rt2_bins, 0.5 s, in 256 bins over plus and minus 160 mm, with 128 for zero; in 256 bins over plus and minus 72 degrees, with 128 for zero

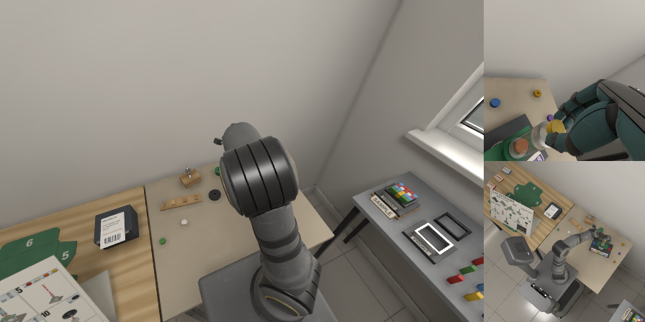R 487 -111 197, 4 -1 -100, 57 -82 4, 16, tips 13 25 105, 18 53 105, 4 53 105. Base. Camera 12 127 749, 62 -27 -74, -40 -92 0

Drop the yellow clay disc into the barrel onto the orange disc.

0 129 128 125 128 128 128 251 129 128 128 128 128 128 128 128 128 128 128 128
